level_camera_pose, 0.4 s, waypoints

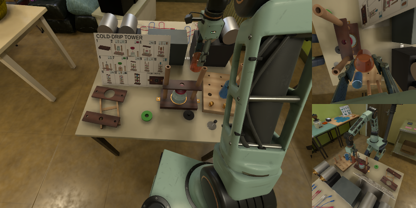R 202 445 521, 0 100 0, -9 0 100, 59. Base. Camera 696, 0 86 51, 100 0 0
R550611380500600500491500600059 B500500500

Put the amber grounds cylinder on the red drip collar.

R534606365500600499474500596049
